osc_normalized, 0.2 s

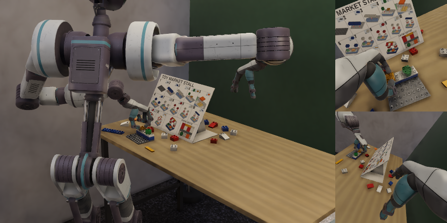R 424 -593 272, -10 8 -99, 78 63 -3, 119, tips 21 -14 152, 30 130 154, 6 130 155. L 456 -82 40, -18 -14 -97, -71 71 3, 13, tips 24 -34 134, 26 -80 136, 9 -56 79. Base. Camera -1552 -538 826, 94 15 -32, 16 -99 0

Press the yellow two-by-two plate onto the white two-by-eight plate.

[0.000, 0.000, 0.000, 0.000, 0.000, 0.000, -1.00, 0.000, 0.000, 0.000, 0.000, 0.000, 0.000, 0.000, 0.000, 0.000, 0.000, 0.002, -0.021, -0.009, 0.010, 0.003, 1.00, 0.000, 0.000, 0.000, 0.000, 0.000, 0.000, 0.000, 0.000, 0.000, 0.000, 0.000, 0.000]
